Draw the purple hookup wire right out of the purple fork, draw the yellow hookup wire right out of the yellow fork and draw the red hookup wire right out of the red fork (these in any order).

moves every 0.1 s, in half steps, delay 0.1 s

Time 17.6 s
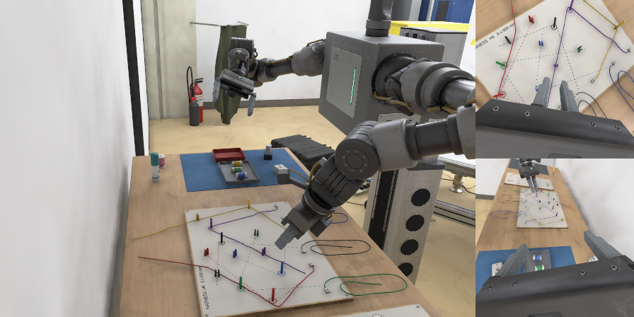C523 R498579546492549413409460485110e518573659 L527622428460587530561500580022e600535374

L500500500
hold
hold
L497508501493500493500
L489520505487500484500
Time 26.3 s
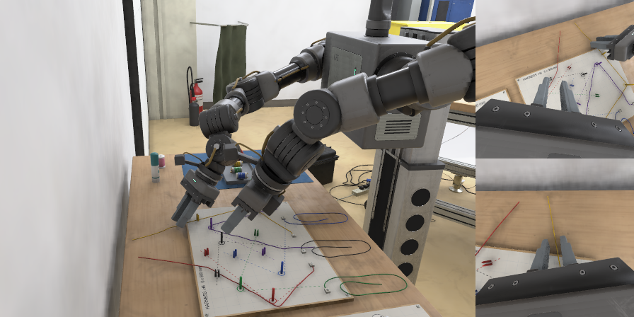C523 R464634464447580471452500588022e508570546 L498603414450584520537500593022e584516380

hold
hold
R502498501500500500478
hold
hold
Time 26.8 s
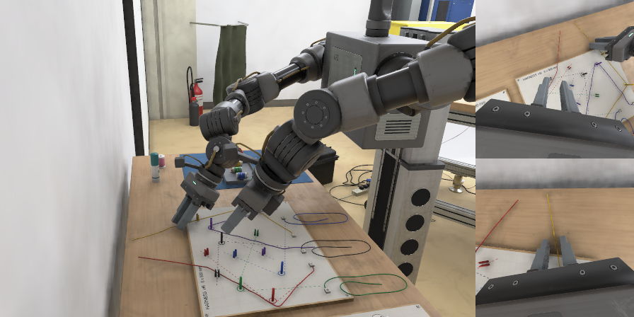C523 R464635463447580471452500588022e508571546 L498603414450584520537500593022e584516380

R499500502
hold
hold
R500490500
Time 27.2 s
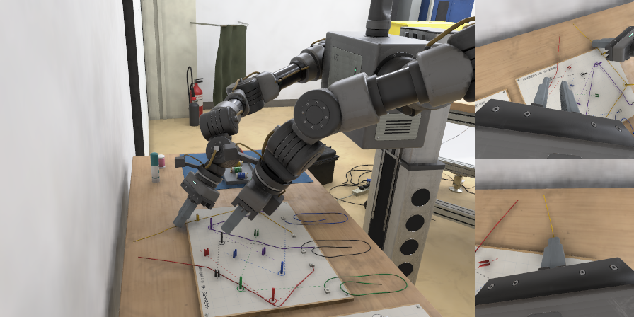C523 R464635464447580471452500588000e508571547 L498603414450584520537500593022e584516380

R502470501
R503450507
R503436514500504500500
R498444525500506500500
